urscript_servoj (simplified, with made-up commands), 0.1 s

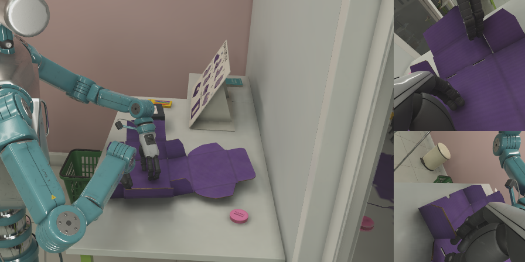R joints 28 47 -40 127 63 -64 -43, 379 -124 63, 27 4 -96, -3 100 4, 14, tips 15 33 125, 21 62 125, 4 61 125. L joints 55 22 -63 86 70 -61 -30, 473 13 17, -5 -2 -100, -20 98 -1, 48, tips 15 -18 124, 21 -79 125, 4 -83 124. Torso joints 282. Base. Camera 172 -1347 933, 29 83 -47, 95 -30 5
right: servoj([0.4926, 0.8180, -0.7011, 2.2192, 1.0993, -1.1187, -0.7549])
right: rq_move(219)
right: set_thumb([0.015, 0.033, 0.125])
right: set_index([0.021, 0.062, 0.125])
right: set_middle([0.004, 0.061, 0.125])
left: servoj([0.9575, 0.3881, -1.0917, 1.5048, 1.2233, -1.0691, -0.5150])
left: rq_move(127)
left: set_thumb([0.015, -0.018, 0.124])
left: set_index([0.021, -0.079, 0.125])
left: set_middle([0.004, -0.083, 0.124])
set_torso([0.282])
set_base([0.000, 0.000, 0.0000])

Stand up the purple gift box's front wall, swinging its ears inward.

right: servoj([0.4951, 0.8161, -0.7017, 2.2172, 1.0999, -1.1205, -0.7548])
right: rq_move(242)
right: set_thumb([0.015, 0.038, 0.125])
right: set_index([0.021, 0.057, 0.125])
right: set_middle([0.004, 0.056, 0.125])
left: servoj([0.9503, 0.3897, -1.0956, 1.4913, 1.2225, -1.0682, -0.5219])
left: rq_move(120)
left: set_thumb([0.015, -0.015, 0.124])
left: set_middle([0.004, -0.081, 0.125])
set_base([0.000, 0.000, -0.0001])
